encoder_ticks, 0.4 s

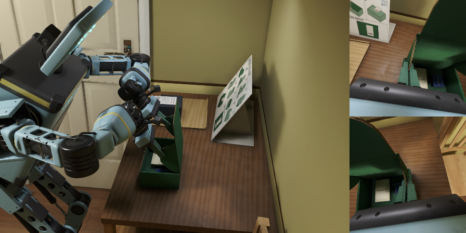R joints 131 35 -101 121 62 -77 85, 531 -105 164, 58 5 -81, 11 -99 1, 2. L joints 108 37 -83 129 34 -93 84, 525 114 155, 76 -3 -65, -5 -100 -1, 2. Torso joints 382. Base. Camera 700 -1239 1041, -9 84 -53, 99 12 2
3544,2443,904,3422,2749,1169,3012,2,3276,2466,1103,3520,2437,987,3007,2,382,0,0,2048

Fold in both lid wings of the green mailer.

3480,2386,817,3536,2434,1022,3310,0,3208,2400,962,3561,2099,852,3170,0,383,0,0,2048
